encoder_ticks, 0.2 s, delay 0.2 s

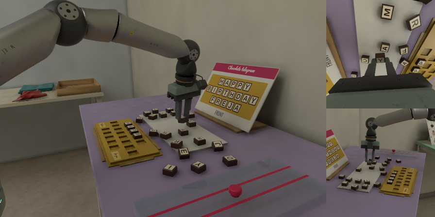R joints -36 58 -33 57 41 71 80, 674 285 72, -1 19 -98, -98 -22 -4, 27. Torso joints 512. Camera 325 -421 322, 35 90 -27, 93 -38 -4
1641,2714,1670,2700,2519,2855,2958,27,512

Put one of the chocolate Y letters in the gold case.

1616,2648,1725,2821,2413,2924,2548,23,513
